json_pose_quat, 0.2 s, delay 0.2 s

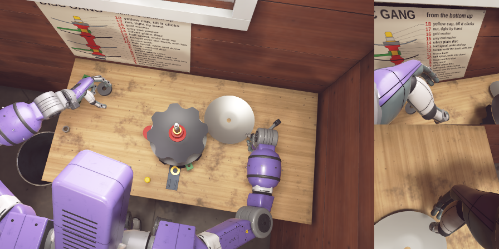R 537 -420 79, 45 46 -77, -54 -54 -64, 14, tips 15 33 124, 24 61 125, 6 62 125, -10 40 66. L 559 161 288, 3 -56 -83, -100 -8 1, 68, tips 15 -6 124, 23 -88 125, 6 -89 125, -10 -40 66. Base. Camera 219 -202 1349, 25 4 -97, 17 -99 0
{"right": {"position": [0.537, -0.420, 0.079], "rotation": [0.316, -0.869, 0.358, -0.130], "gripper": 0.014, "thumb": [0.015, 0.033, 0.124], "index": [0.024, 0.061, 0.125], "middle": [0.006, 0.062, 0.125], "ring": [-0.010, 0.040, 0.066]}, "left": {"position": [0.559, 0.161, 0.288], "rotation": [0.202, 0.702, -0.649, 0.212], "gripper": 0.068, "thumb": [0.015, -0.006, 0.124], "index": [0.023, -0.088, 0.125], "middle": [0.006, -0.089, 0.125], "ring": [-0.010, -0.040, 0.066]}, "base": [0.000, 0.000, 0.000]}

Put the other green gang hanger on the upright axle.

{"right": {"thumb": [0.015, 0.032, 0.124], "middle": [0.006, 0.062, 0.126]}, "left": {"position": [0.587, 0.255, 0.258], "rotation": [0.185, 0.734, -0.612, 0.228], "gripper": 0.067, "middle": [0.006, -0.088, 0.125], "ring": [-0.010, -0.041, 0.066]}}
